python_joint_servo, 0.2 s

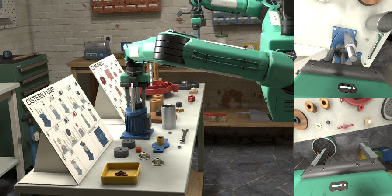R joints 7 115 9 101 -62 100 -166, 431 -546 322, 0 0 -100, 0 -100 0, 110. L joints 105 15 -104 80 -75 83 -27, 642 19 131, 0 0 -100, -100 -1 0, 51. Torso joints 578. Base. Camera 294 1576 521, 19 -96 -23, -98 -18 -4
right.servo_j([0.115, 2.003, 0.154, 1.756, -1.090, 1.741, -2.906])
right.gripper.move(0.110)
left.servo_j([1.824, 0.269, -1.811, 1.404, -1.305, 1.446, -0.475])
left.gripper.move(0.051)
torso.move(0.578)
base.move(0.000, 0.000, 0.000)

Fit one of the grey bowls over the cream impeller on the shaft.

right.servo_j([0.114, 2.004, 0.155, 1.755, -1.090, 1.741, -2.906])
left.servo_j([1.825, 0.265, -1.814, 1.401, -1.309, 1.449, -0.474])
left.gripper.move(0.066)
